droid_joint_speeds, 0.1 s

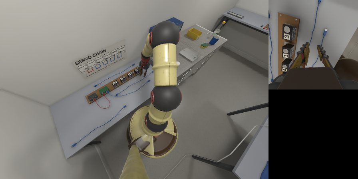R joints 31 14 35 94 2 37 37, 494 -265 930, 1 2 -100, -93 -36 -1, 32. Torso joints 255. Base. Camera 31 153 1728, 39 -26 -88, -55 -84 0

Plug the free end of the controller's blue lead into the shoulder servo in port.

[0.35, 0.20, -0.11, -0.27, -0.05, 0.15, 0.42, 0.76, 0.000, 0.000, 0.000, 0.00]
